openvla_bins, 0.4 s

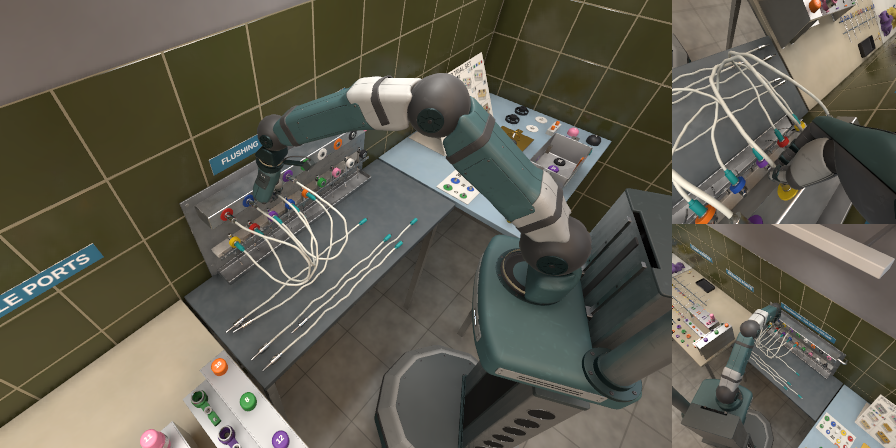R -162 -81 992, 12 7 99, -60 80 1, 0, tips 16 38 125, 17 55 127, 7 46 63. Base. Camera 983, 1 -66 -75

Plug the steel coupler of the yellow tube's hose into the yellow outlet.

128 128 128 128 128 128 22 126 105 133 124 153 134 128 127 134 128 128 128
